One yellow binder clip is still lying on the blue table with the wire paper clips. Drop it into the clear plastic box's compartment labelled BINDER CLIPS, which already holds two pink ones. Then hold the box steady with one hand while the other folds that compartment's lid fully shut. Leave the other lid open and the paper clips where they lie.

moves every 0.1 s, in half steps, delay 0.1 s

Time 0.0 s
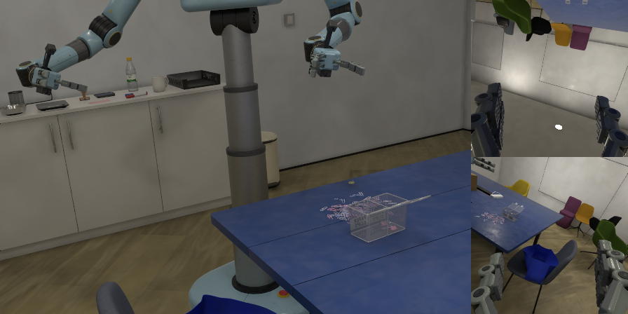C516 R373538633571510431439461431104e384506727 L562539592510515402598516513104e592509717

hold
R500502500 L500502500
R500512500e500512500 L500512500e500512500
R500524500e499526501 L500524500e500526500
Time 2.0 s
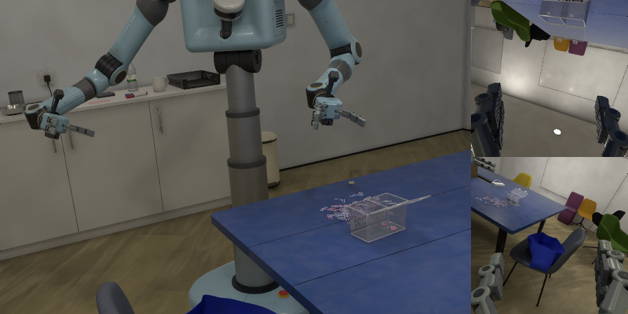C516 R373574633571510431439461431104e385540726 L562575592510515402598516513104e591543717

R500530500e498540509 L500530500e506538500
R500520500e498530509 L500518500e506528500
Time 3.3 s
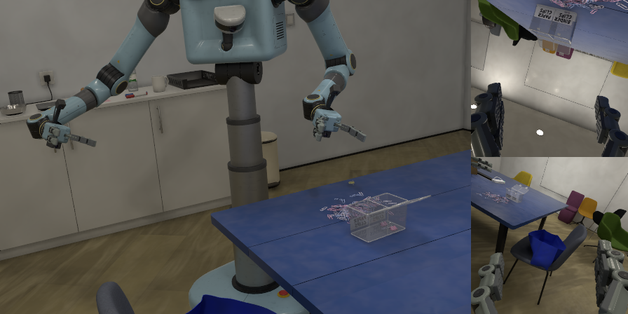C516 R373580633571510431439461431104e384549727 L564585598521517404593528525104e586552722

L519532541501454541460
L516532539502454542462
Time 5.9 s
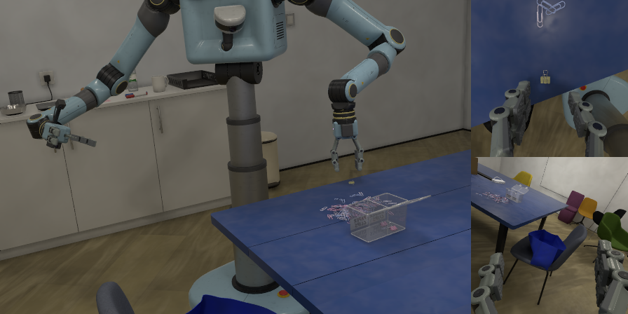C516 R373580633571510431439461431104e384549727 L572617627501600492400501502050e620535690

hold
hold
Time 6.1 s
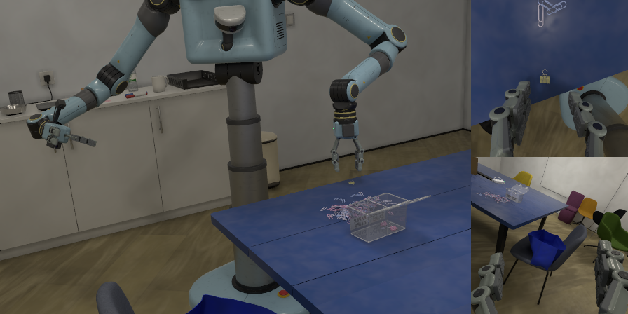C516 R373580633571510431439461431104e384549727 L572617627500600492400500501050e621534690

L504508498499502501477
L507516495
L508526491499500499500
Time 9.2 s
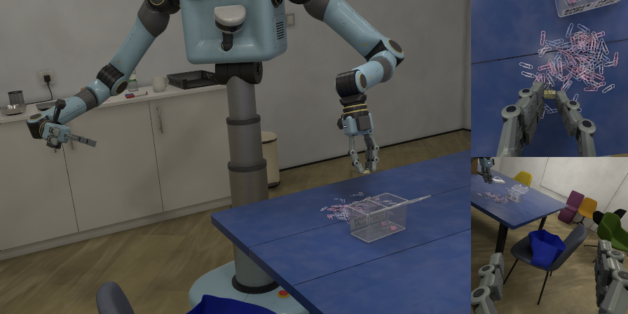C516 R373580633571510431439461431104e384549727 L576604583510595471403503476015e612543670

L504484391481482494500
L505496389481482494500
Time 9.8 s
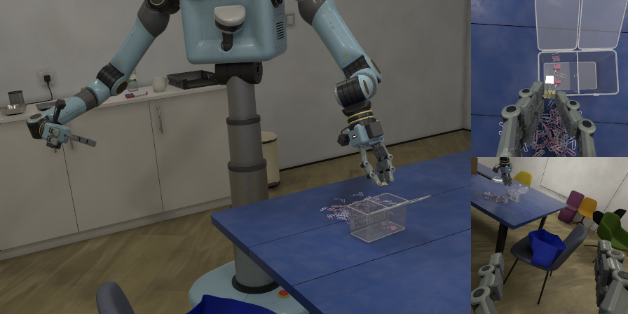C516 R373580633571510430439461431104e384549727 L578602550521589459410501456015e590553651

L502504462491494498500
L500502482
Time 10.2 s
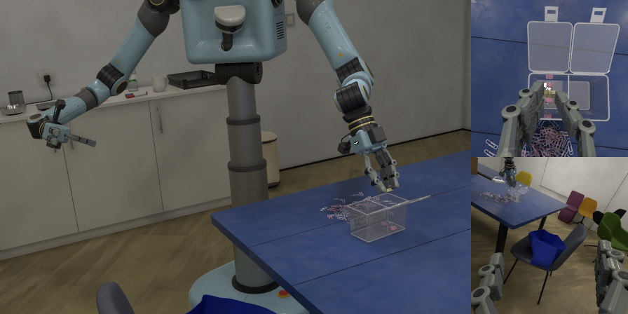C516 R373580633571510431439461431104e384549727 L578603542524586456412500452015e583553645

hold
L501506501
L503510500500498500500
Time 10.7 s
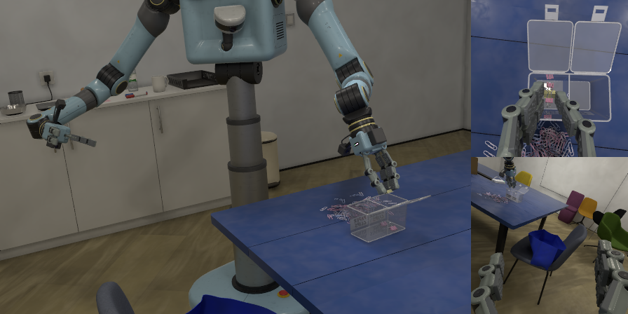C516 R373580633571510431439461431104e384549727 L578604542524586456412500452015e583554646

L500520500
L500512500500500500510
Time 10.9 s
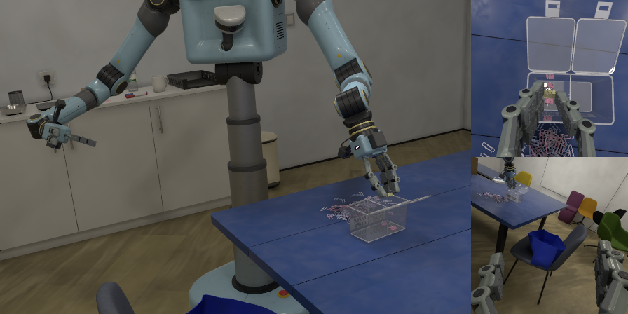C516 R373580633571510431439461431104e384549727 L578607542524586456412500452015e582554645

L500506500
hold
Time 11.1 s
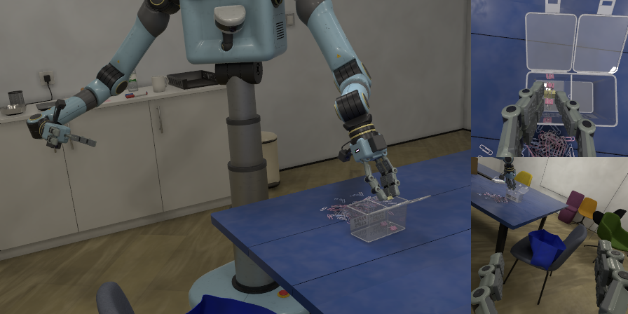C516 R373580633571510431439461431104e384549727 L578608542524586456412500452015e581554645

hold
hold
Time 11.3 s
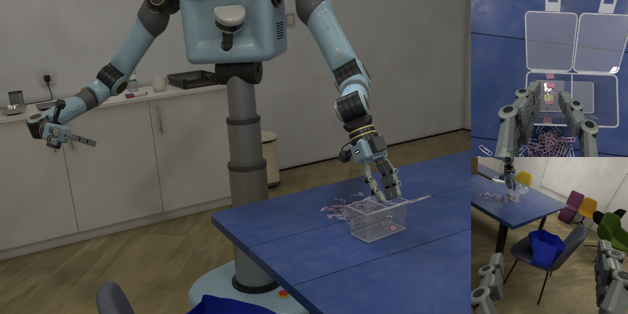C516 R373580633571510431439461431104e384549727 L578608542524587456413500452025e581554645

hold
L500488500
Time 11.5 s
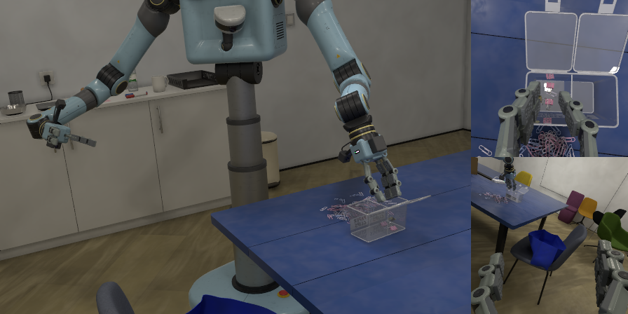C516 R373580633571510431439461431104e384549727 L578608542524587456412500452025e581554645

L499476499
L490466494501498496500
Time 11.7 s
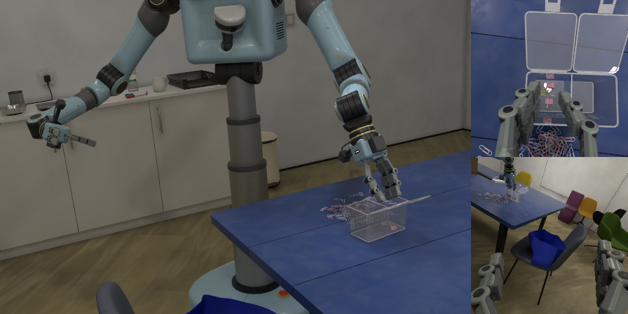C516 R373580633571510431439461431104e384549727 L578607542524586456412500452025e581554645

L478464486502496491504
L457474470506492484500
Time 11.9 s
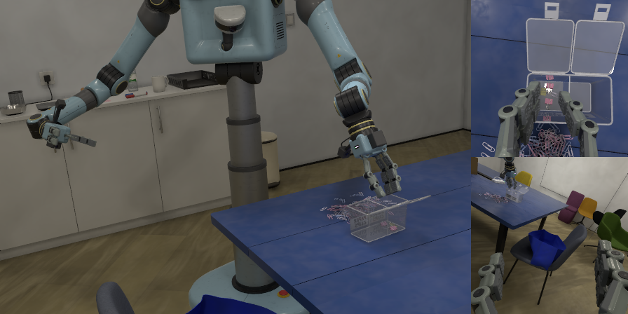C516 R373580633571510431439461431104e384549727 L577603541526586457413502451025e579554643

L442486459509488478500
L431494454510486477500
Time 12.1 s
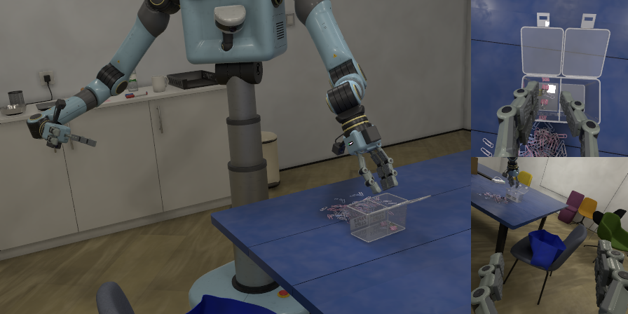C516 R373580633571510431439461431104e384549727 L574601539531586459414506449029e574554640

L431496457509488478500
L444496466506492481500
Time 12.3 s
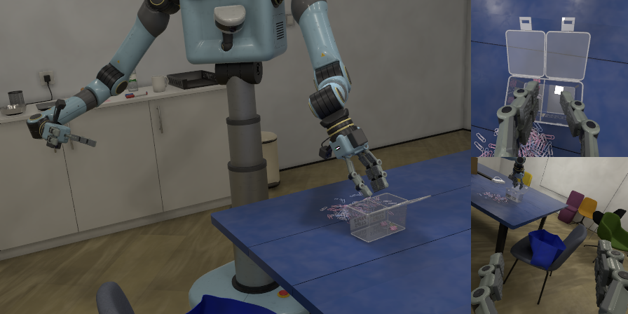C516 R373580633571510430439461431104e384549727 L567600534540584464418515445029e562552633

L462498480503494487500
L482498490501498493500
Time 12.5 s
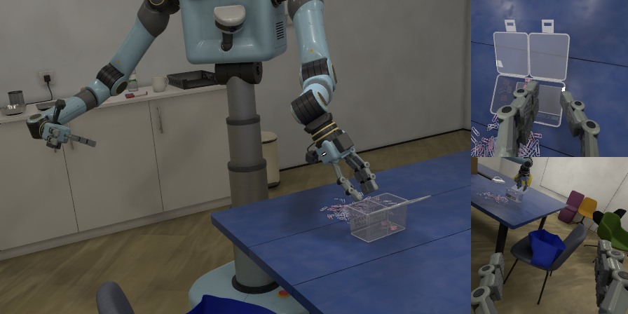C516 R373580633571510431439461431104e384549727 L561600530547582467421522443029e552548627

hold
L500500500500500500500
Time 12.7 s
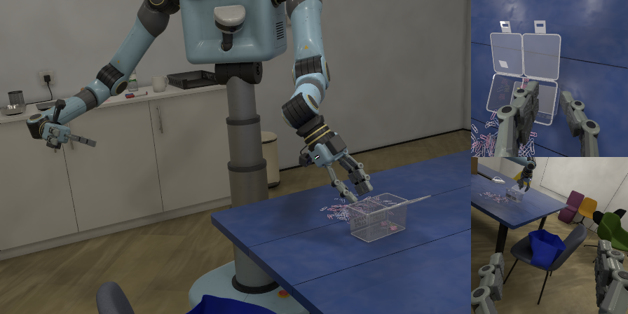C516 R373580633571510431439461431104e384549727 L558600529549581468422525442029e548545625

hold
hold
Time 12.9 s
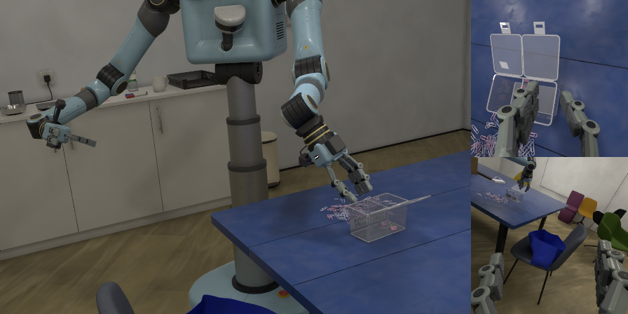C516 R373580633571510431439461431104e384549727 L558600529550581468422525442029e548545624

L500504500500500500497
L501512501
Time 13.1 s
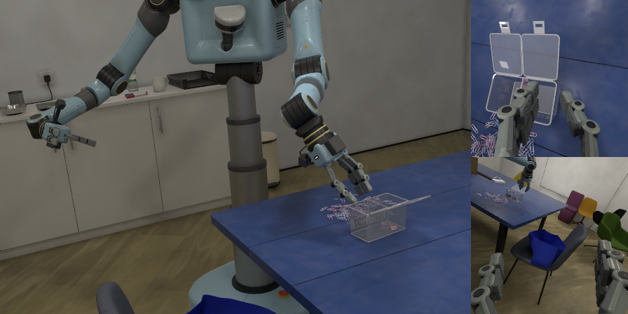C516 R373580633571510431439461431104e384549727 L558600529549581468422525442029e548545624

L500524500
L500532500500500500492
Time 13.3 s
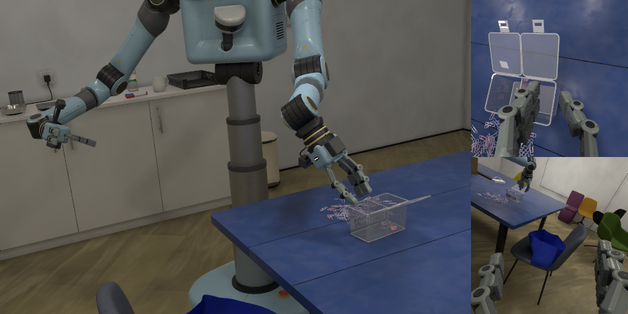C516 R373580633571510431439461431104e384549727 L558601529550581468422525442026e548545624

L500536500
L500536500
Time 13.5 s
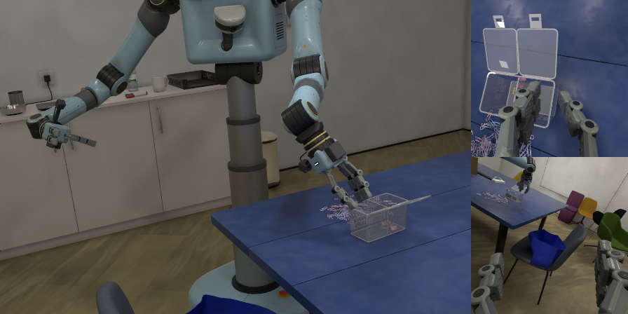C516 R373580633571510431439461431104e384549727 L558604528550581469422525442020e547544623

L500534500
L500528500
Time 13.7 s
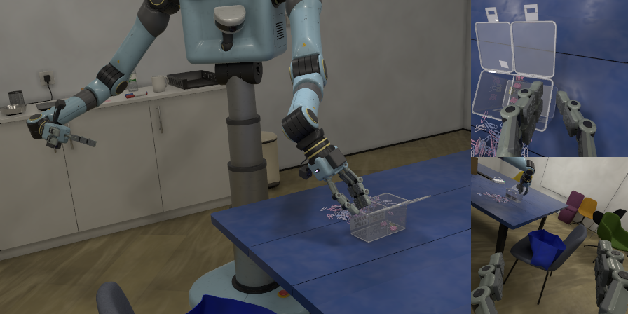C516 R373580633571510431439461431104e384549727 L558609528550581469422525442018e546543622

L499520501
L499510501
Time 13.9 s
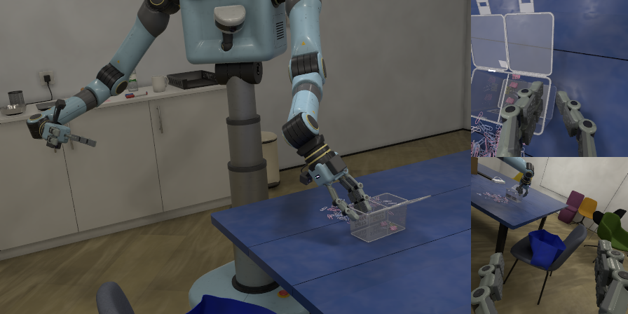C516 R373580633571510431439461431104e384549727 L559612528550581469422525442018e545542621

L499506501
hold
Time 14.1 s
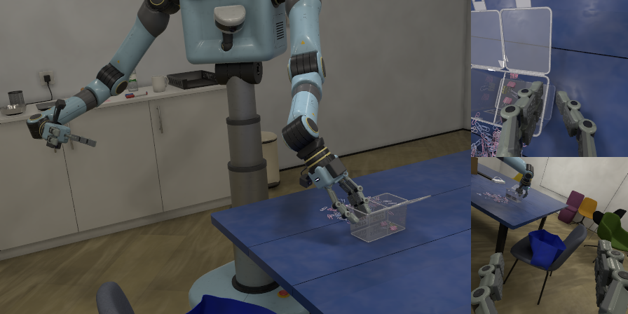C516 R373580633571510431439461431104e384549727 L558613528550581468422525442018e545542621

hold
L501498501500500500490
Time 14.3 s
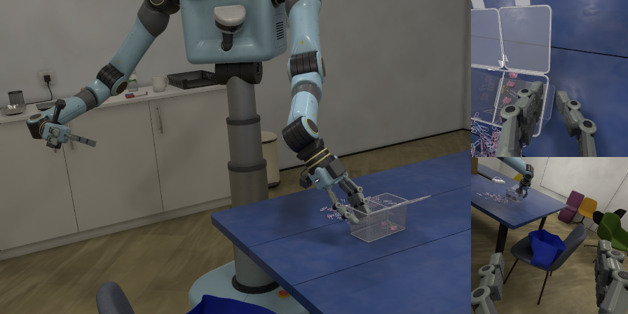C516 R373580633571510431439461431104e384549727 L558613528550581468422525442018e545541621

L501500501
hold
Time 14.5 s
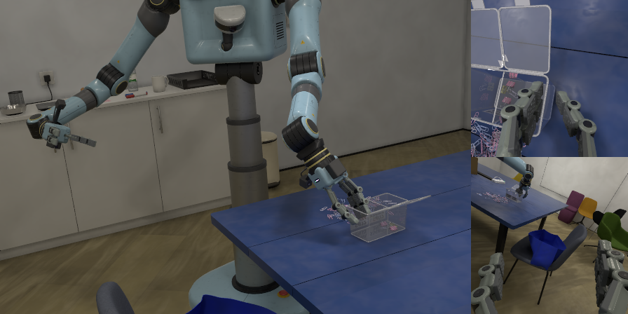C516 R373580633571510431439461431104e384549727 L558613528550581468422525442016e545541621

hold
hold
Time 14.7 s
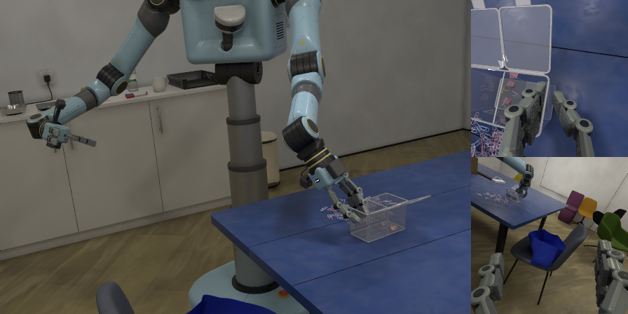C516 R373580633571510431439461431104e384549727 L558614528550581468422525442007e545541621

L500498500499500501493
L500500500
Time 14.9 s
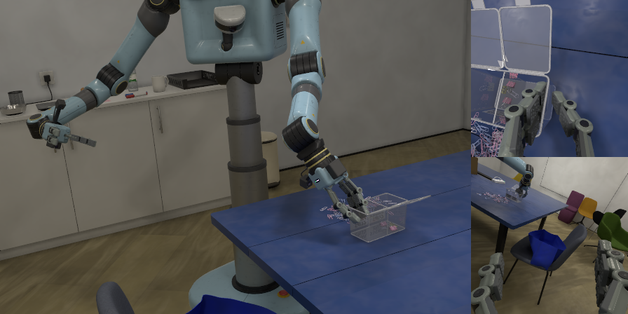C516 R373580633571510431439461431104e384549727 L558613528550581468422525442005e545541621

hold
hold
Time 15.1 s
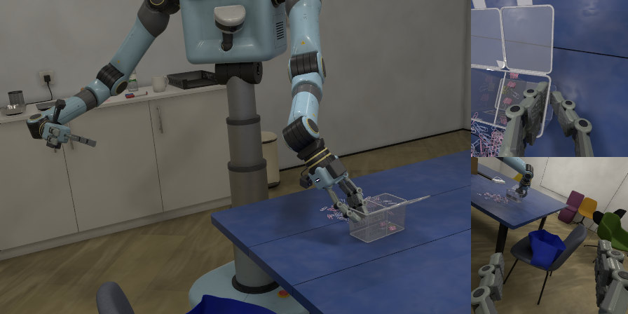C516 R373580633571510431439461431104e384549727 L558613528549581468422524442002e545542621

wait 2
R503500500500500500460 L497494503500502500500
R505498497503500500460 L493486505500508500500
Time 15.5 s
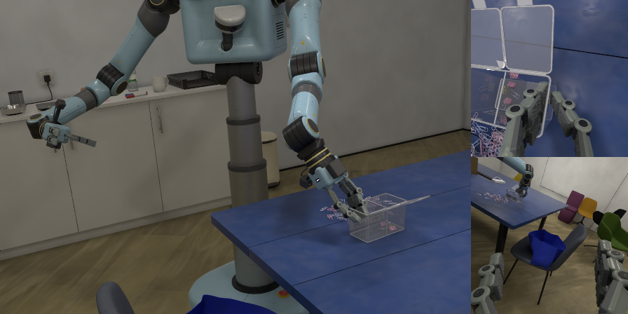C516 R373580633571510431439461431104e384549727 L558613528549581468422524442002e545542621

R509498492503500500460 L484474509500514500500
R513496488504498501500 L475466513500522500500
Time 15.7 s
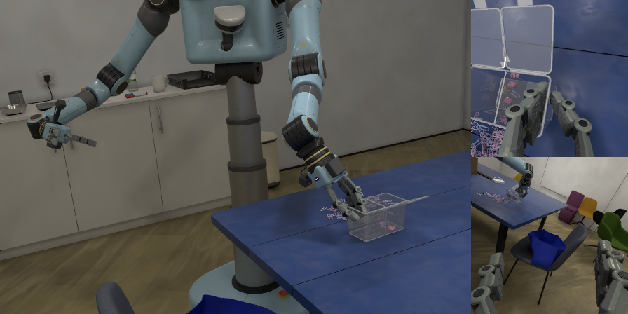C516 R373580633571511431439462431104e384549727 L558612529548581467421524444002e546544623

R519496482506498500500 L464462519500530500500
R523496477507498501460 L456464525501538499500
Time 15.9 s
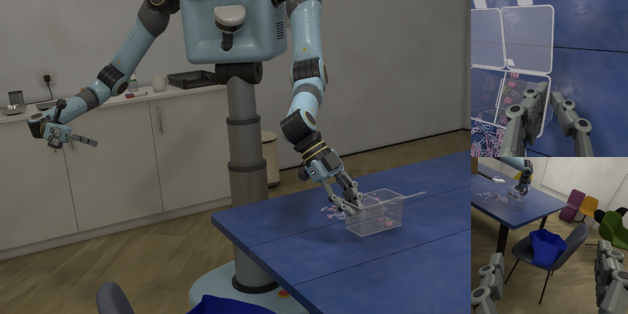C516 R374580631572512431439462430101e385549727 L555609530546581463417524450002e547548628

R527496473507498501460 L451472531501542499500
R529494470510498501460 L447480530500546500500
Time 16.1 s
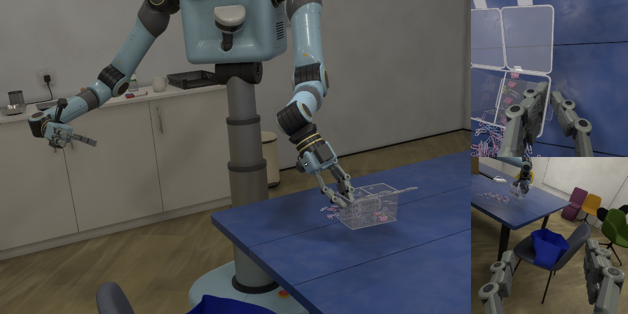C516 R377580628572514432440465428070e386550725 L549604533539581456410525465002e549555637

R533494465511498499460 L444486530500550500500
R536494462511498499460 L441488533500550500500
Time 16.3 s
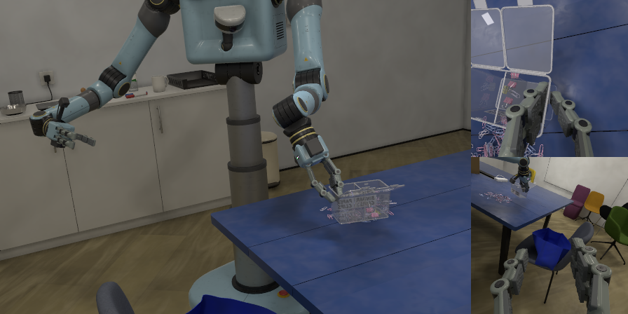C516 R380580626573516433440467427048e387551724 L545603536533581452406525476002e550557640

R537494461510498501466 L441488533500550500500
R537494461511498502500 L441488533501550501500
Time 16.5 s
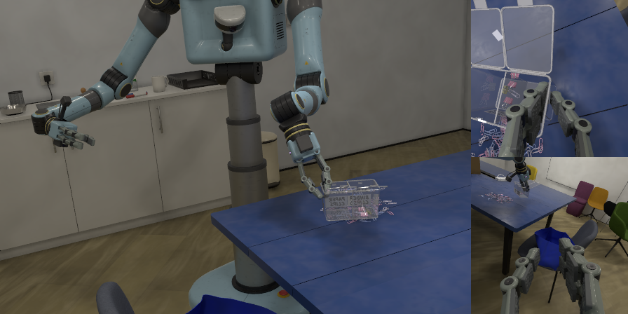C516 R384579622573518434441470425019e388552722 L539602539524581447403525494002e551560646

R539496459513496501500 L441490533501552501500
R539498459511496499500 L440490535499552501500
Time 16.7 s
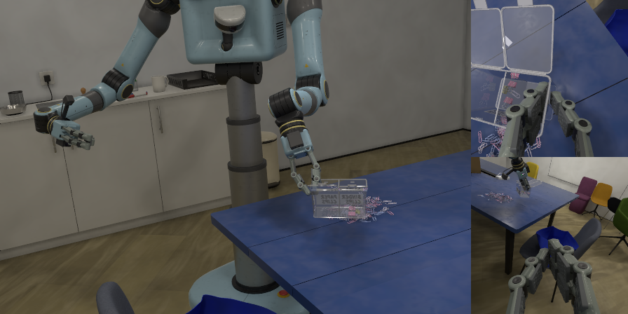C516 R387578618574521436441472424000e390553719 L533600543514581444404525511002e551562650

R537496461511498499500 L440490535499550501500
R537498461511498502500 L441490536500550500500
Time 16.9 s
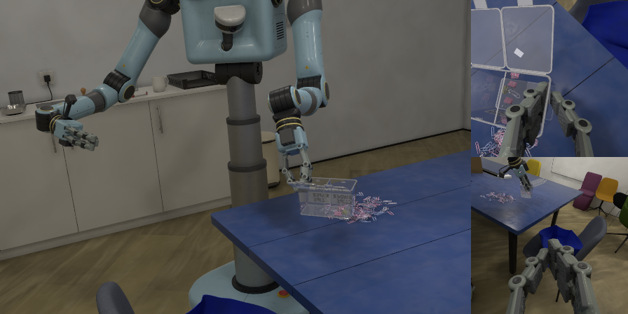C516 R393578612575524438443477421000e393554713 L525599547501581441409525533002e552564656

R537498461511498502500 L441490536501552501500
R539500459511498499500 L440492535501552501500
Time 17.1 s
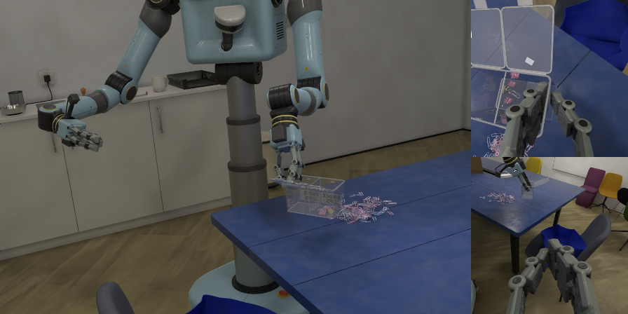C516 R395578609575527439443479420000e395554711 L520598550494581442414525545002e552565658

R537500461511498499500 L440494535500550503500
R537502461510498501500 L440494538499550501500
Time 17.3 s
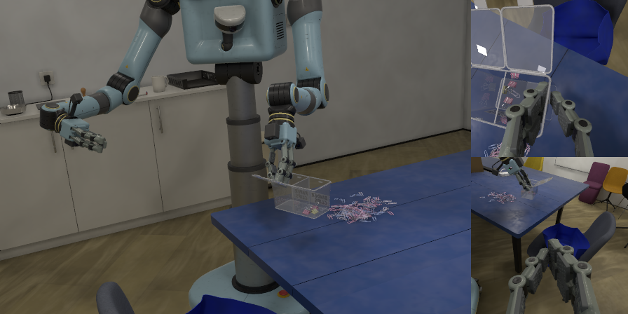C516 R400578605576529441444483419000e397555707 L514598554483581444424525560002e553565659

R537502461510498501500 L440492538500552500500
R537502461510498501500 L440494538500552500500
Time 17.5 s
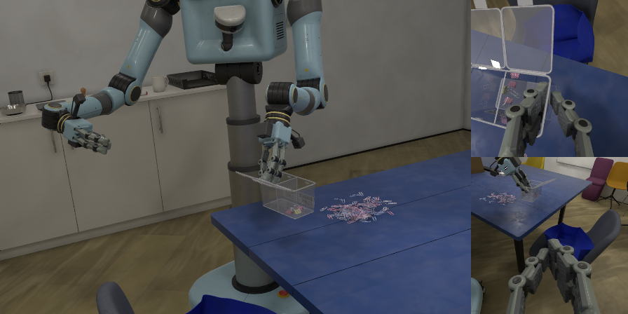C516 R403578601576531443445486418000e400555702 L508597558473581448436525572002e552566661

R537504461510498501500 L441494536501550501500
R537506461510498501500 L441496539501550501500
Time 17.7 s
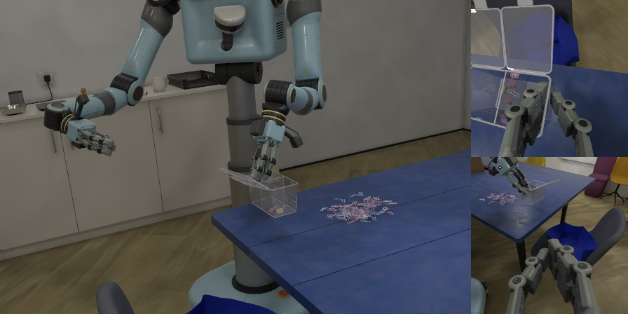C516 R407579596577533445445489417000e402555698 L502596562464581454450525583002e551566661

R537508461510498501500 L441500539500552503500
R536510462510498501500 L441506539500552503500
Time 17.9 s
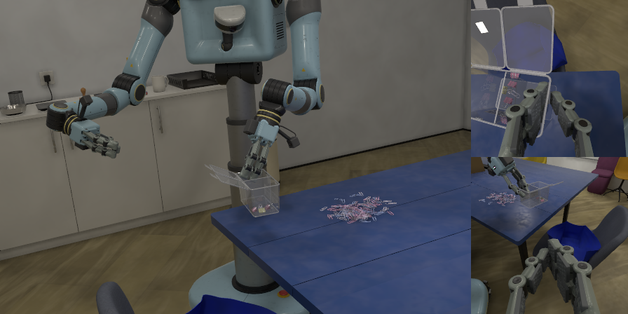C516 R412580591577536447446492416000e406553690 L494596567455581463470525592002e548566661

R535510464508498500500 L444510539500550500500
R532510467507498501500 L443514540500550500500
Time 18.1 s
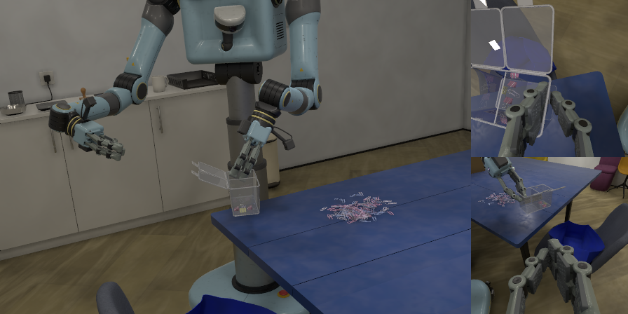C516 R415581588577537449447495415000e407552688 L490597570450581470483525595002e547566660

R525510472507498501500 L443516540501550501500
R521510476 L444516539501548501500
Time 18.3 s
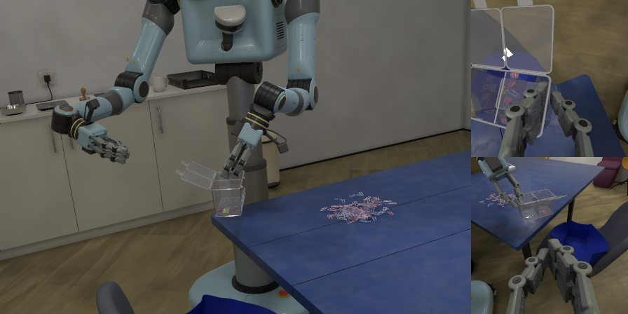C516 R419582584578538451448497415000e409551684 L484598574445581479501525597002e543565660

R517508481504500501500 L451514534500544500500
R515508486 L459512531499538501500
